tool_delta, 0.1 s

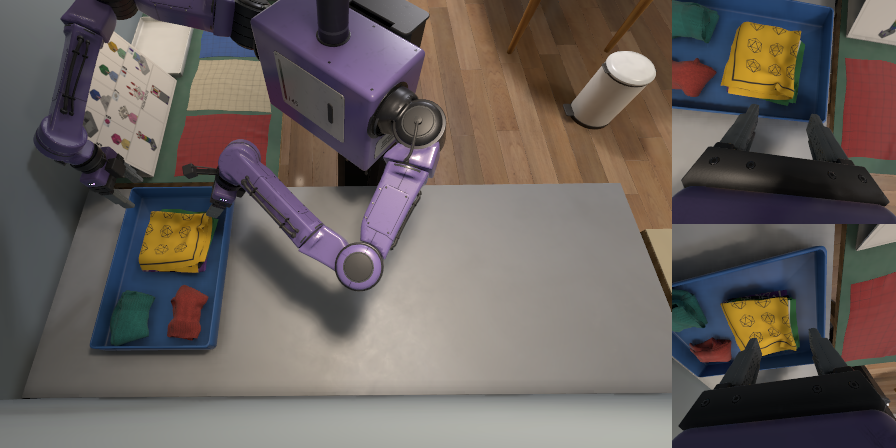R -539 792 461, 19 98 -5, 2 4 100, 67. L -321 805 440, -53 85 1, 5 1 100, 68. Base. Camera 1757, -1 91 42, 100 1 0

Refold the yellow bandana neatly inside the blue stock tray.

R492500476499501500508 L472484482499512499507 B500500500
